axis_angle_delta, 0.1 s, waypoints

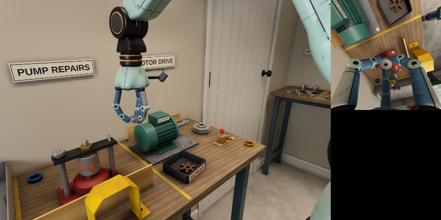R 452 101 196, 1 1 -100, -65 76 0, 23, tips 0 -20 145, 17 10 146, -17 10 145. Base. Camera -28 329 390, 77 -55 -31, -58 -81 -2

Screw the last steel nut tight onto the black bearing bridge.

position: 0.9 2.8 2.7; rotation: -0.02 0.00 1.00 22.0; gripper: 0.8; thumb: 0.0 1.5 -0.8; index: -2.0 -1.2 -1.2; middle: 1.8 -1.1 -1.0
base: 0.0 0.1 0.0
